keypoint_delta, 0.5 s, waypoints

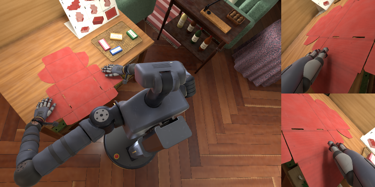R -7 1157 597, -8 100 3, -94 -8 34, 29, tips 55 104 74, 27 142 97, 4 154 102, -17 145 98, -39 121 88. L -408 1158 288, -1 100 8, 11 9 -99, 30, tips 56 -104 74, 27 -143 97, 5 -153 101, -18 -145 98, -40 -121 88. Base. Camera 1917, 15 91 38, 99 -16 0

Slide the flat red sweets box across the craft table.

R511502508499499498508501497t500500500i500500501m502495505r500500500l500499500 L503502520498499502503501494t499500500i500501501m503504506r500501500l500498497 B500500533
